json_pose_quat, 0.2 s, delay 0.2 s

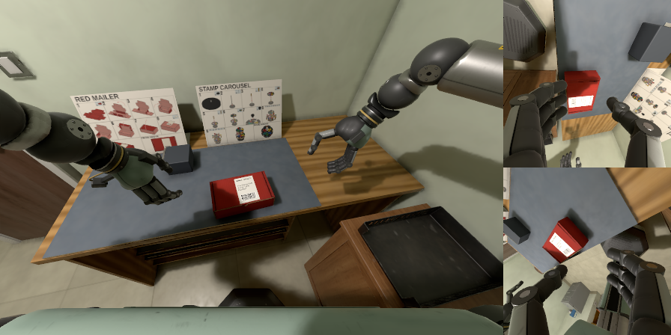R 506 -222 238, -6 50 -86, -42 -80 -43, 61, tips 0 -40 145, 23 39 147, 0 39 147, -23 39 146. L 414 230 239, 33 -25 -91, 92 28 26, 61, tips 0 40 145, 23 -39 147, 0 -39 147, -23 -39 147. Base. Head 0 48. Camera 133 0 611, 67 0 -74, 0 -100 0
{"right": {"position": [0.506, -0.222, 0.238], "rotation": [0.246, -0.945, 0.200, 0.084], "gripper": 0.061, "thumb": [0.000, -0.040, 0.145], "index": [0.023, 0.039, 0.147], "middle": [0.000, 0.039, 0.147], "ring": [-0.023, 0.039, 0.146]}, "left": {"position": [0.414, 0.230, 0.239], "rotation": [0.214, 0.600, 0.771, 0.002], "gripper": 0.061, "thumb": [0.000, 0.040, 0.145], "index": [0.023, -0.039, 0.147], "middle": [0.000, -0.039, 0.147], "ring": [-0.023, -0.039, 0.147]}, "base": [0.000, 0.000, 0.000], "head": [0.000, 0.838]}

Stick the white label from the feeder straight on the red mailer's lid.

{"done": true}
